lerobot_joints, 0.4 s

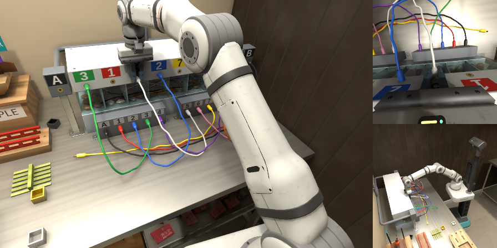R joints -18 47 54 0 81 9, 710 211 221, -2 0 -100, -15 99 0, 13. Torso joints 509. Base. Camera -1 259 615, 71 -25 -65, -28 -96 7
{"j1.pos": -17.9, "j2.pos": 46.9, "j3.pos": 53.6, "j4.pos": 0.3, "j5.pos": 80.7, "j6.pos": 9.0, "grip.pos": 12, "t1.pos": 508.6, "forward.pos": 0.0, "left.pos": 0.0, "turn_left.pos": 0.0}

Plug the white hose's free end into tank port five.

{"j1.pos": -17.9, "j2.pos": 45.3, "j3.pos": 56.6, "j4.pos": 0.2, "j5.pos": 78.3, "j6.pos": 9.0, "grip.pos": 26, "t1.pos": 508.5, "forward.pos": 0.0, "left.pos": 0.0, "turn_left.pos": 0.0}
